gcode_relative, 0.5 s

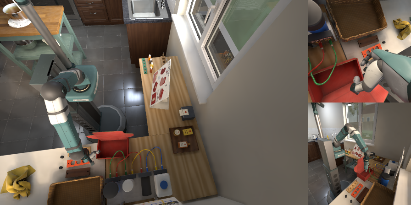R 180 -482 964, 51 36 -78, -70 -36 -62, 25, tips 16 19 107, 16 75 107, 6 44 74. Base. Camera 512 -613 2037, 8 44 -89, 100 -6 6

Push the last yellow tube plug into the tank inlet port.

G91 G1 X-51.3 Y25.3 Z-61.2 A-9.3 B3.6 C37.6 S25.0
